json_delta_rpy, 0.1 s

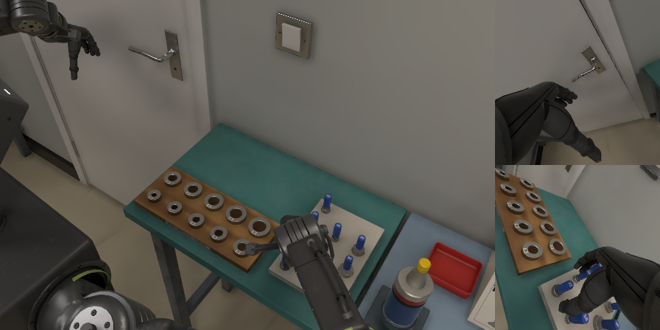R 436 -237 81, 0 0 -100, 84 54 0, 58, tips 13 4 105, 20 74 105, 6 75 105, -9 34 55, -18 32 49. L 461 350 266, -1 0 -100, -92 -40 1, 81, tips 13 10 103, 18 -89 104, 3 -90 105, -11 -90 102, -24 -88 86. Base. Camera -6 -483 846, 55 43 -72, 61 -79 0

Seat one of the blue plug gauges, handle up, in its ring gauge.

{"right": {"position": {"x": 0.2, "y": 0.3, "z": -7.6}, "grip": 0.64, "thumb": {"thumb_x": -0.2, "thumb_y": 4.8, "thumb_z": 0.0}, "index": {"index_x": 0.7, "index_y": -5.5, "index_z": 0.0}, "middle": {"middle_x": 0.0, "middle_y": -5.5, "middle_z": 0.0}}}
